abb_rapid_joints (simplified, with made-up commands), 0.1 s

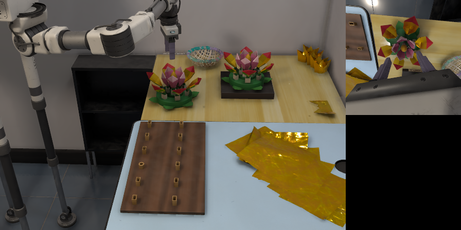R joints 22 98 -84 102 99 -94 -123, 675 250 207, 0 0 -100, -40 92 0, 68. Torso joints 597. Base. Camera 999 -1337 942, -17 83 -54, 98 18 -3
MoveAbsJ [21.8,97.7,-84.4,102.2,98.5,-93.7,-122.7], v10, fine, tool0;
g_MoveTo 68.0;
Set_torso [597.3];
Set_base [0.0,0.0,0.0];

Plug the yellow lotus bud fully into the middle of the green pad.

MoveAbsJ [23.7,100.2,-81.8,105.4,102.0,-95.1,-120.8], v300, fine, tool0;
g_MoveTo 72.6;
Set_base [0.1,0.1,0.0];
